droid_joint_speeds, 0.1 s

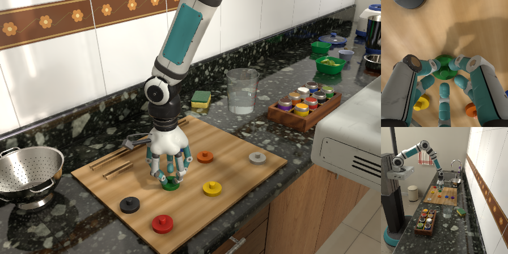R joints -23 52 101 0 27 103, 538 204 897, 0 0 -100, 17 -98 0, 33, tips 0 -24 147, 24 -8 147, 15 21 147, -14 20 147, -24 -8 147. Torso joints 842. Base. Camera -30 664 1463, 63 -60 -50, -70 -71 -3

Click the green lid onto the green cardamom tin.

[0.00, 0.05, -0.03, 0.00, -0.02, 0.00, 0.83, 0.000, 0.012, -0.005, -0.024, 0.007, -0.007, -0.010, -0.018, -0.003, 0.016, -0.020, -0.007, 0.018, 0.007, -0.002, 0.000, 0.000, 0.000, 0.00]
